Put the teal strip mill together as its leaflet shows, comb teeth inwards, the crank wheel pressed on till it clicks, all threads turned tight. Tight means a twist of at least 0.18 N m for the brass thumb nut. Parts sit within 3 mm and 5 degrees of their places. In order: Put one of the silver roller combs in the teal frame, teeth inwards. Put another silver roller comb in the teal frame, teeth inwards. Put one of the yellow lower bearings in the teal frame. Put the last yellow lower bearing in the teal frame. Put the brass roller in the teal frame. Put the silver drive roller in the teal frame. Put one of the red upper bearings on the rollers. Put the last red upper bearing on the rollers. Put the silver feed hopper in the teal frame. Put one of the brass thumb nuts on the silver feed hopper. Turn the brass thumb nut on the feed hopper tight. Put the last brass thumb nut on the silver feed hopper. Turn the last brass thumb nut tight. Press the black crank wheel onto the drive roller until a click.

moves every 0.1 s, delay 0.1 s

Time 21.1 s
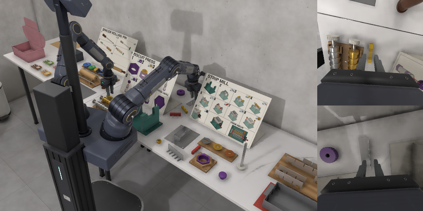C534 R561769671513598512567500426022e515677604 L419771687499600500560501580023e378650665

R499502499
R499506500
R499511500
R500513499500500501500
R500513499
R499512499
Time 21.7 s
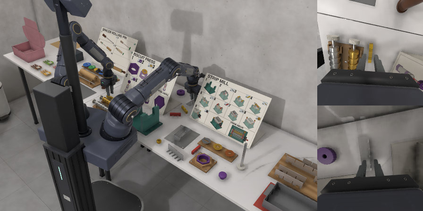C534 R560774671512599511567500426022e515680605 L419771687499600500560501580023e378650665

R499508499
R499505499
hold
R499500499
R499499499500500500478
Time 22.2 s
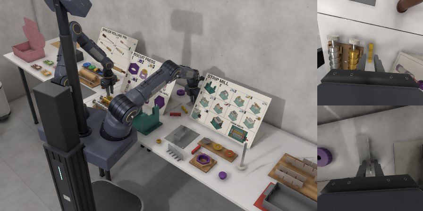C534 R560778671512599511567500426022e516683606 L419771687499600500560501580023e378650665

hold
hold
hold
hold
hold
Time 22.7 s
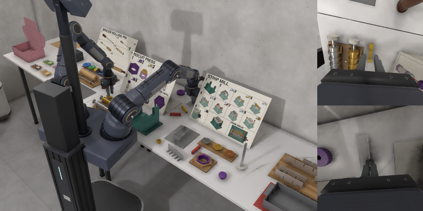C534 R560778671512599511567500426002e516683606 L419771687499600500560501580023e378650665

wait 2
R500496499
R500492499
R500485499
R499479498
R498470497
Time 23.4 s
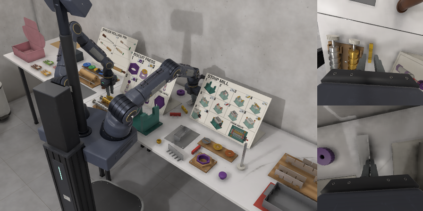C534 R561774671512599511567500426002e516681605 L419771687499600500560501580023e378650665

R497464496
R497460494 L499496499
R495457492 L500492499
R493456489 L501484498
R490457485 L503478496500498500500
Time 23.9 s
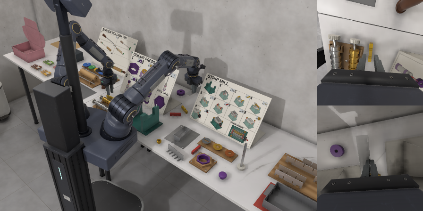C534 R559753668512599512567500426002e513667601 L419769687499600500560501580023e377649664

R486461480 L509474490500495500500
R483464474501500501500 L517472482500492500500
R481468467503500503500 L526473474500488500500
R478475463505500505500 L532476467500485500500
R476483460507500508500 L535478465500483500500
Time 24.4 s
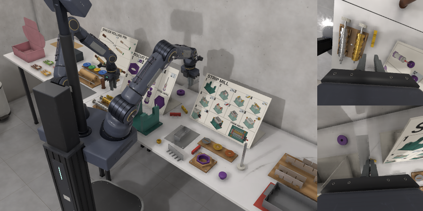C534 R550734654510598515567505426002e508647586 L429755678500600500547500588023e378640656

R475489457510499511500 L536479464500483500500
R472494455513499514500 L537478462500483500500
R471498456516499517500 L536479463500483500500
R470504456519498521500 L537479464500482500500
R470508457522498523500 L537479464499482500500
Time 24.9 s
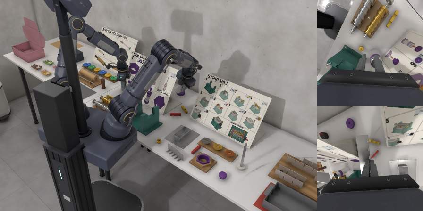C534 R535730631486591538563538432002e506634557 L449743658499600500515500599023e389634645

R470510459523498524500 L537480463499482499500
R470510461524499524500 L537482463500482499500
R470511463524499524500e526526469 L537485462500482500500
R471511465524499523500 L538488462500482500500
R473511468522499522500 L538489463500482500500
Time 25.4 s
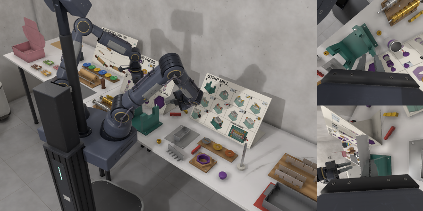C534 R519736610451552570536585462002e513641536 L470733637499600500481500598023e403632634

R473512470521499521500 L537490462500481499500
R475511472519499519500 L538490461500481499500
R479509476516499515500 L538491462500482500500
R484507482511498511500 L538491461500481500500
R490504489506499507500 L537491462500482499500
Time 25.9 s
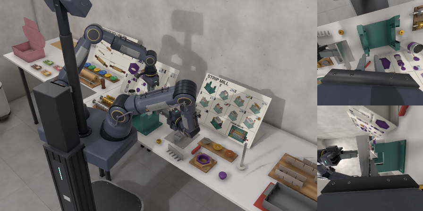C534 R506742595440506580504600496002e528664522 L492728616499600500447499585023e419637620

R494501495503499503500 L533494467500484499500
L527499472500486499500
L519504480499490499500
L511507488500494499500
L504507495
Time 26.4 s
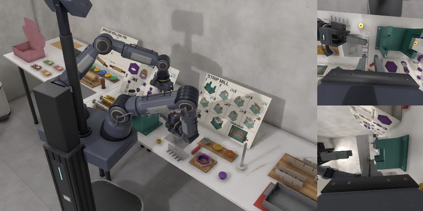C534 R505743593439500579500600500002e530670520 L507728600499600500427500569023e432645608

L501505498
R499499500 L499503500
hold
hold
hold
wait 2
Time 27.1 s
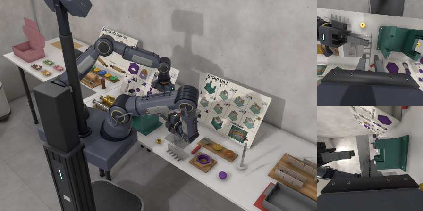C534 R505743593439500579500600500002e530670520 L508730600500600500427500568023e434647607

L498499500
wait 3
L498502499
L498505499
L498510499499500500500
L498514499
L498514499
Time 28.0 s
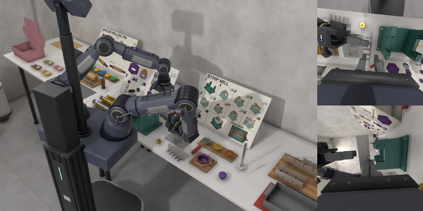C534 R505743593439500579500600500002e530670520 L508732600500600500427500568023e434647607

L499512500
L499508500
L499505500
hold
L498500500
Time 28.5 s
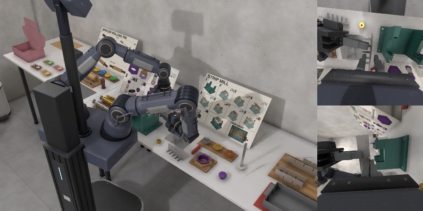C534 R505743593439500579500600500002e530670520 L508738599500600499427500568023e436649607

L498500500500500500477
hold
hold
hold
hold
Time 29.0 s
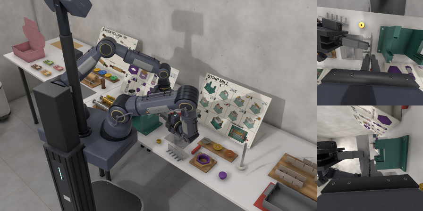C534 R505743593439500579500600500002e530670520 L508739600500600499427500568004e436649607

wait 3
R499499500500500500512
hold
hold
R499499499
hold
hold
